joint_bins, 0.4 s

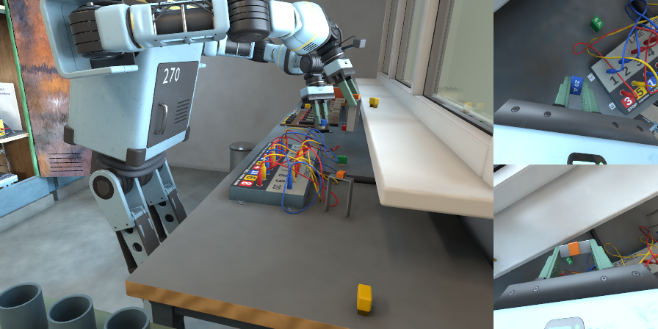R joints 111 -11 -101 57 72 -81 86, 597 78 215, 50 -15 -85, -27 -96 1, 51. L joints 95 61 -92 104 86 -60 -7, 502 280 113, 25 -29 -93, -77 -64 -1, 19. Torso joints 494. Base. Camera 558 -946 347, -25 92 -32, 96 26 2

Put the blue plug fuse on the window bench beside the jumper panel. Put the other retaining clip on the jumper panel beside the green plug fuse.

109 126 118 125 115 141 137 109 105 126 122 121 112 151 126 36 128 128 128 128
